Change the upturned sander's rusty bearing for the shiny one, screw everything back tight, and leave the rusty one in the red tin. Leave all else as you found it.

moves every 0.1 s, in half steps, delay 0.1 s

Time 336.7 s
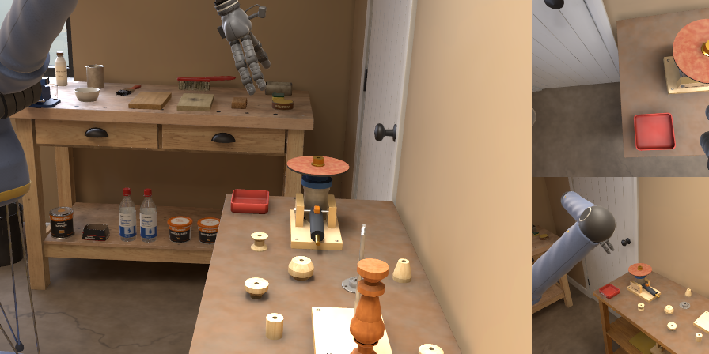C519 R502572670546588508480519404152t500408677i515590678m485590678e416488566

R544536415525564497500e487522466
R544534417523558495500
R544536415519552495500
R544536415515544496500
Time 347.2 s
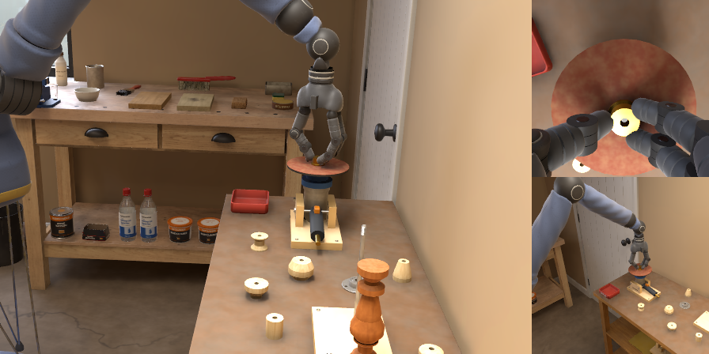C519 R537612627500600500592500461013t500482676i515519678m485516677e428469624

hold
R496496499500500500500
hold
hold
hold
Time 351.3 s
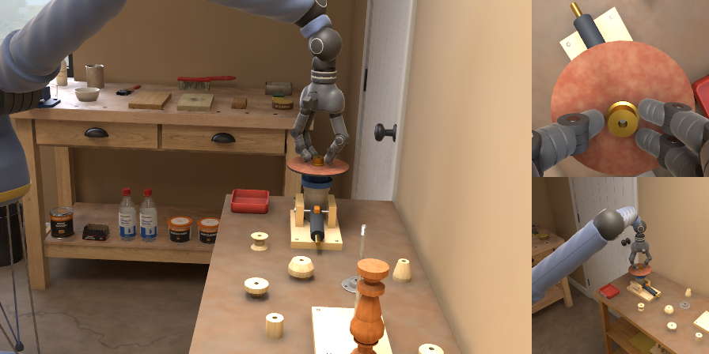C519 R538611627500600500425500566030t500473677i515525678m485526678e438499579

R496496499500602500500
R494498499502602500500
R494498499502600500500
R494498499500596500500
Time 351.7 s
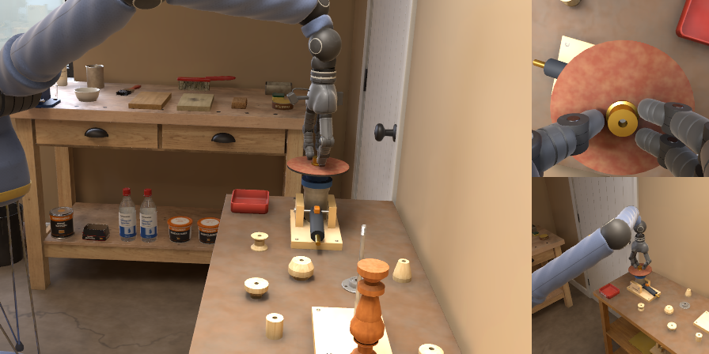C519 R537611627500600501491500600030t500473677i515525678m485526678e441508573

R496496501500592500500
R495496503500588500500e509506505
R494496501500586500500e504492513
R494494501500586500500
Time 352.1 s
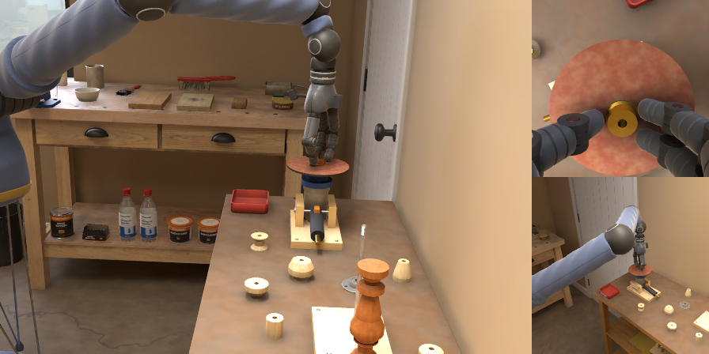C519 R537611627500600500556500583030t500473677i515525678m485526678e442513571

R496496501502586500500e510518497
R498498500502586500500e505498507
R496498501502586500500
R494496503500588500500e510518499
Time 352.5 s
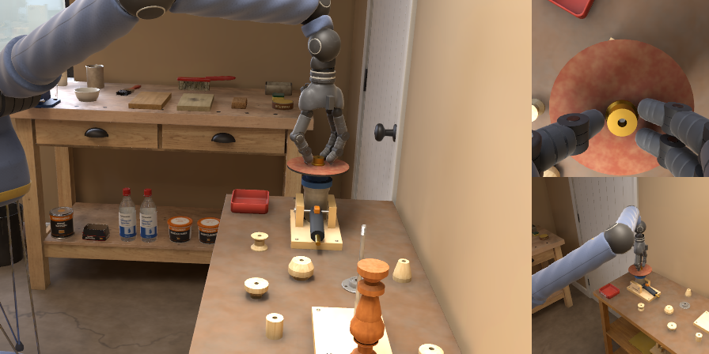C519 R537611627500600500594500533030t500473677i515525678m485526678e442512571

R496496501500588500500e503500506
R498496502500588500500e505498509
R497494504502594498500
R498496502502582498500e513528494
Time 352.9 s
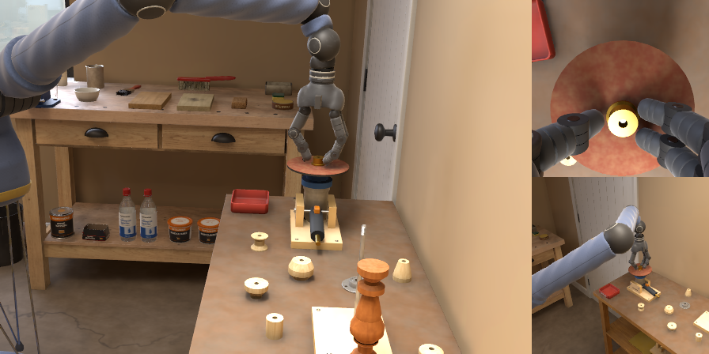C519 R536611628500600500595500468030t500473677i515525678m485526678e442512571

R498498500500546500500
R496498499
hold
hold
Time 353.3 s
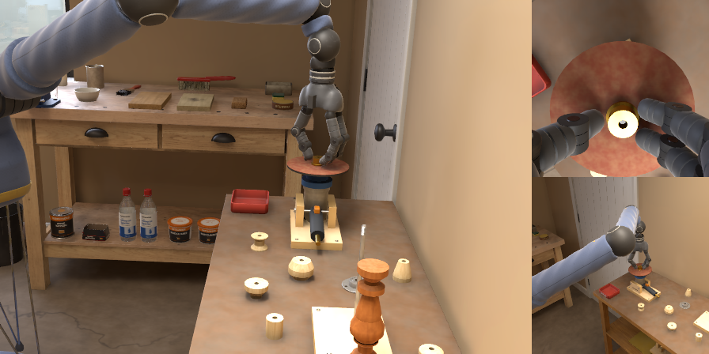C519 R537612628500600500581500441030t500473677i515525678m485526678e443515570

Rt500505500i500496501m500495500e503498506
R496496499500498500500e501488510
Rt500505500i500495500m500495500e500484514
R498496500500496500500t500505500i500494500m500494500e500486512
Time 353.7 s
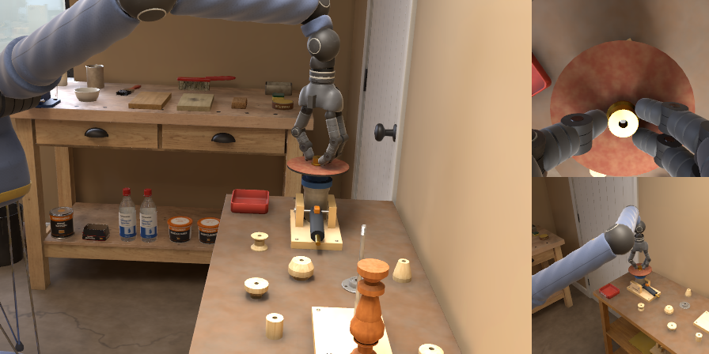C519 R537611628500600500581500442024t500477677i515523678m485523678e443513571

Rt500505500i500494500m500495500e505502505
Rt500501500i500499500m500499500
R496498499500498500500t500508496i500495497m500494497e508518497
R496496499500490500500t500516493i500489495m500489495
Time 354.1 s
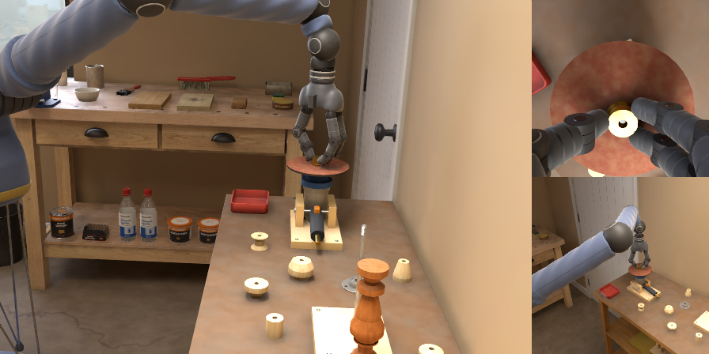C519 R537611628500600500582500443019t500478678i515520679m485520679e442511572

R496496499500458500500t500521491i500485494m500485494
R496494497500422500500t500520491
R496494497500404498500t500520491
R496494497500402498500e493470519
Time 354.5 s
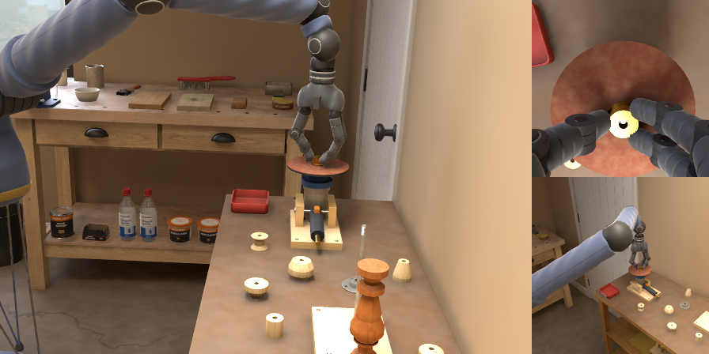C519 R537612627500600500598500480015t500480676i515518677m485518678e442510573

R496494497500400500500m500485494
R498494498498398500500
R498494498498396500500
R498494498500396500500e496466532
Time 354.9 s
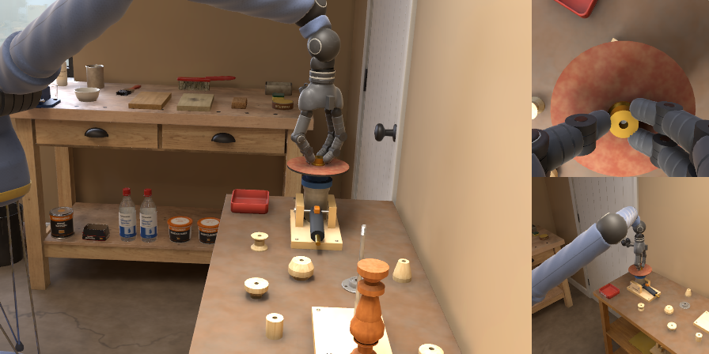C519 R536612627500600500590500543015t500480676i515518677m485518678e439502577

R498494498500396500500
R498494498500396498500
R498494500500396498500
R498492500500394500500e496464546
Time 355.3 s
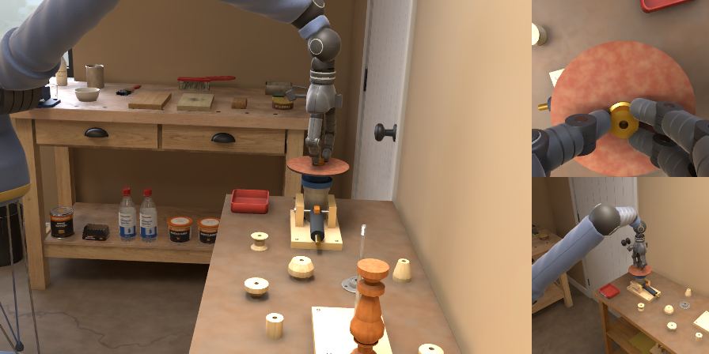C519 R537612627500600500525500597015t500481676i515518677m485518678e436494583

R498492500498392500500e496462554
R498492502498392500500e497466552
R498492502500392498500e497470550
R498492502500392498500e497470550
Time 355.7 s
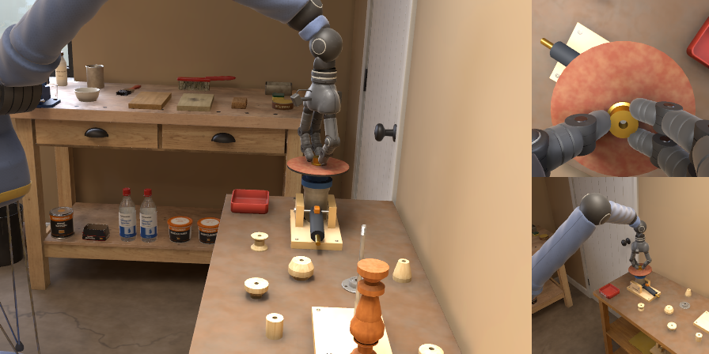C519 R538612627499600500448500585015t500480676i515518677m485518678e434485593

R496492501500390498500
R495492503500390500500
R495492503500392500500
R494492503500392498500
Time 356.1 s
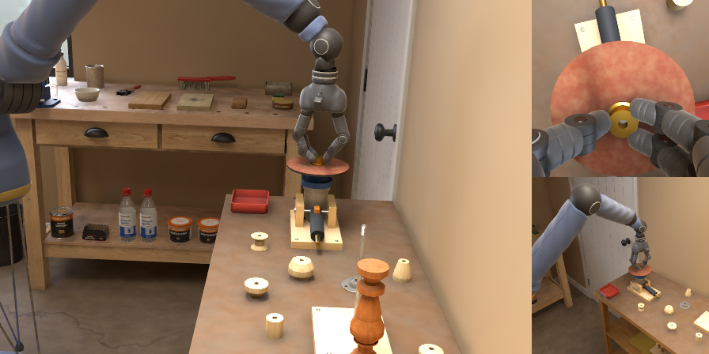C519 R538612627499600500402499521015t500480676i515518677m485518677e432478604

R494492503500392498500
R492492503500392498500
R492492503500394500500
R492492503500398500500
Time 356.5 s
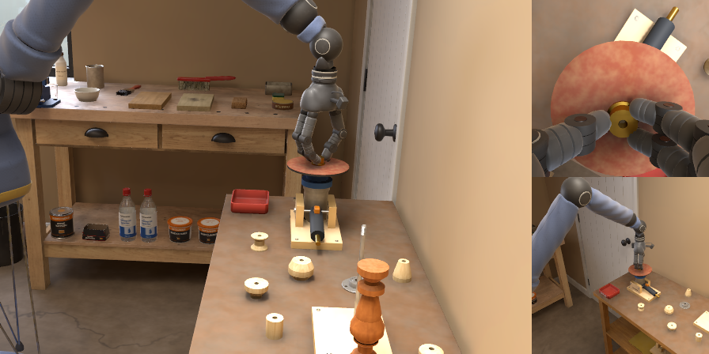C519 R538612627500600500412500452015t500480676i515517677m485518677e430472615

R492492503500404500500
R492490501500406498500e507502521
R490492501500406498500e508508497
R490492501500406500500e511510491
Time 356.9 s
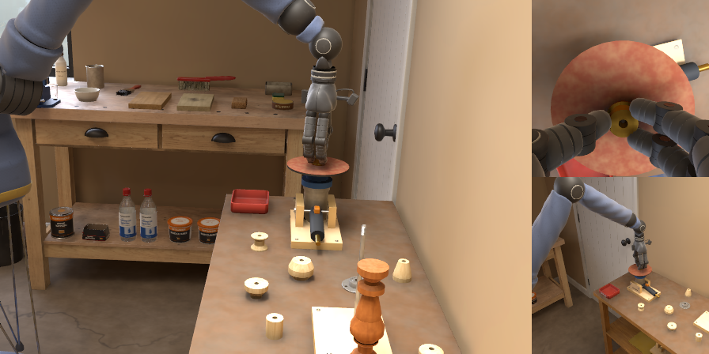C519 R538612628500600499475499403015t500480676i515518678m485518677e429469625

R492492501500406500500e513510494
R492492501500406500500e513510494
R492492499500406500500e513510496
R492492499500406500500e513512496
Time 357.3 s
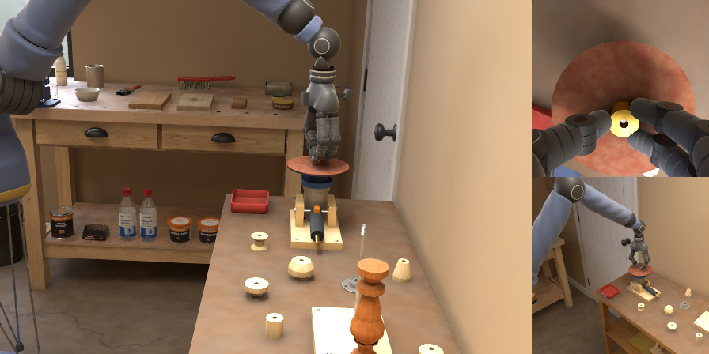C519 R537612628500600500544499410015t500481676i515518678m485518678e429469624

R492492499500406500500e513512496
R492492497500408500500e513512496
R494492497500438500500e515510496
R494492499500476500500e514512498
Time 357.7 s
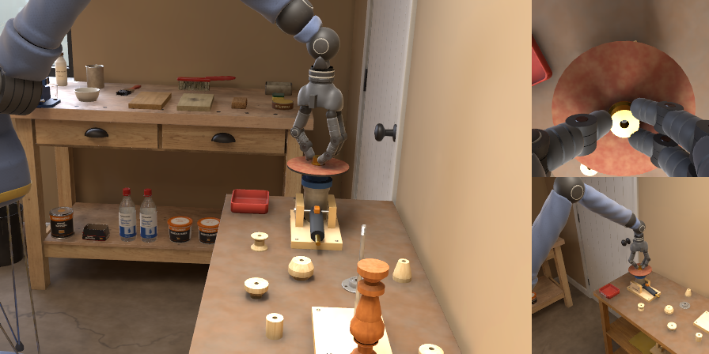C519 R537612628500600500587500452015t500481676i515519678m485519678e428469624

R494492499500496500500e514512498
hold
R496496499500500500500
hold
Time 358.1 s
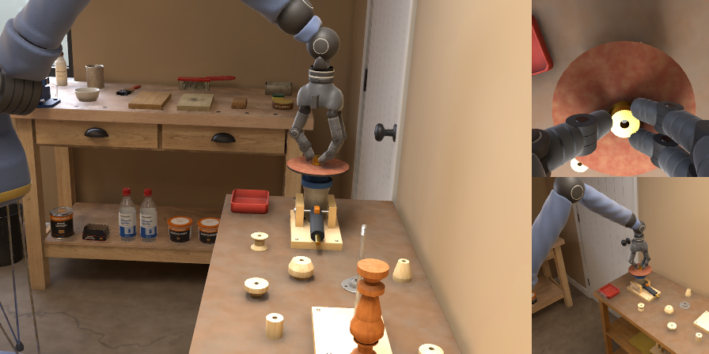C519 R537612628500600500593500462015t500481676i515519678m485519678e428469624

hold
hold
R496496499500500500500
hold
hold
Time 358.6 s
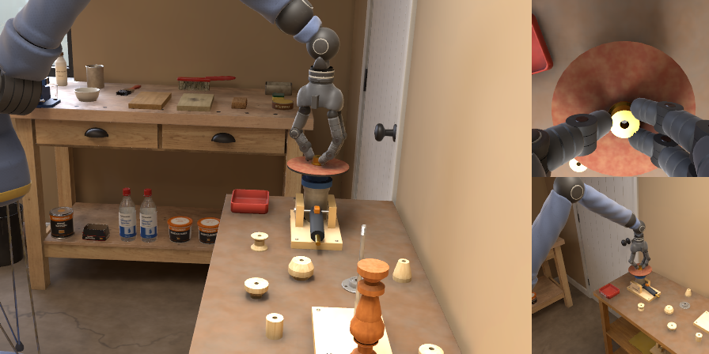C519 R537612628501600500593499463015t500481676i515519678m485519678e428469624

hold
hold
R496496499500500500500
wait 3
R496494499500502500500t500512495i500490496m500490496
R496492499500506502500t500503499i500498499m500497499
Rt500499500i500501500m500501500
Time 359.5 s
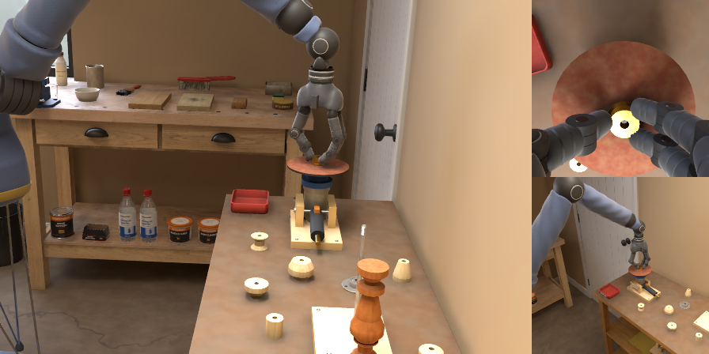C519 R537612628501600500593499462015t500481676i515519678m485519678e428469624

R496492499500504500500t500498500i500502500m500502500
Rt500497500i500503500m500503500
R496494499500510500500t500495500i500505500m500504500
R498496500500546500500t500495500i500504500m500504500
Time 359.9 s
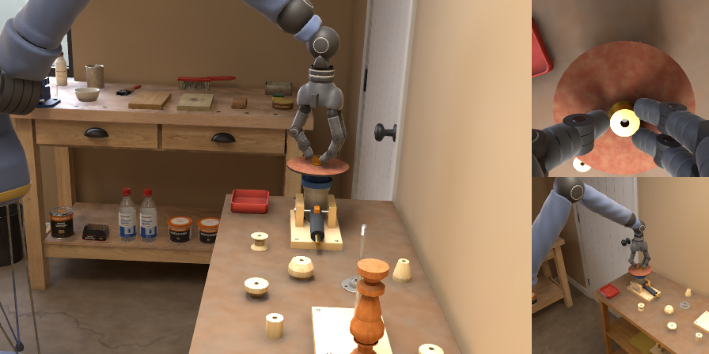C519 R537611628500600500591500459022t500478676i515522678m485523678e428469624

R500498500502586500500i500504500
R500498500502606500500t500498500i500502500m500501500
R500496502500608500500i500501500
R500496502500608500500i500499500
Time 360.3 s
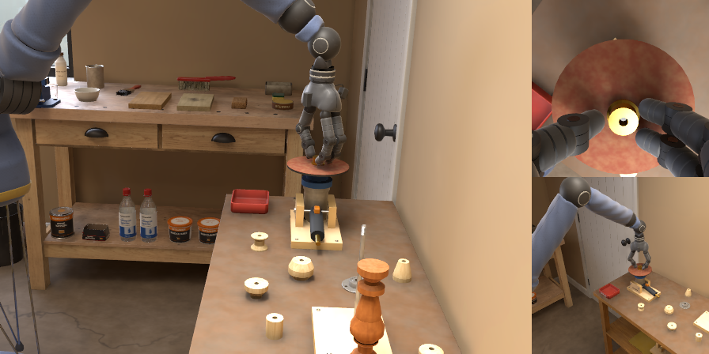C519 R537611628500600501558501419030t500474676i515526678m485526678e429472615

R500496502500608500500
R500496500500608500500
R500498500500608500500
R500498500500608500500
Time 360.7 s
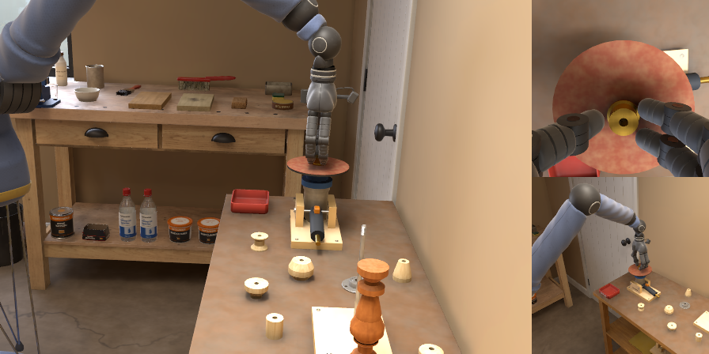C519 R537611628500600500472500404030t500473676i515526678m485526678e431477603

R498498500500608500500
R498496498500608500500
R498496498500608500500
R498498498500610500500
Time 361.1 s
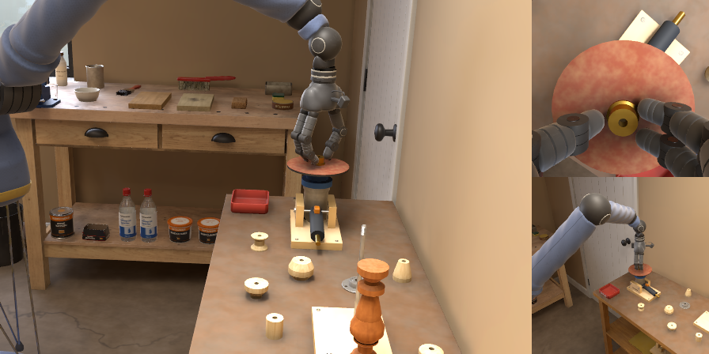C519 R538611628500600500411501454030t500473676i515525678m485526678e434485592

R496498499500608502500
R496498497500606502500
R496496497500604500500
R496498499500604500500
